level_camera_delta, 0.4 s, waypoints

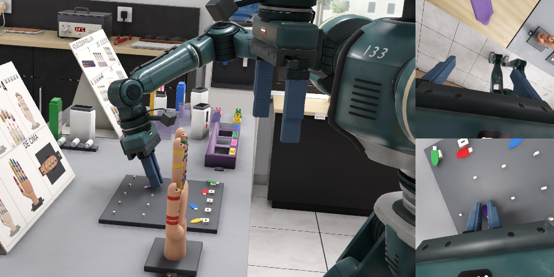R -85 482 1369, 37 93 -3, -19 4 -98, 12. L 94 180 765, 0 100 0, -19 0 98, 110. Base. Camera 512, 2 27 96, 100 -7 0

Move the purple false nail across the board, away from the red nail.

R500500500500500500512 B500500500
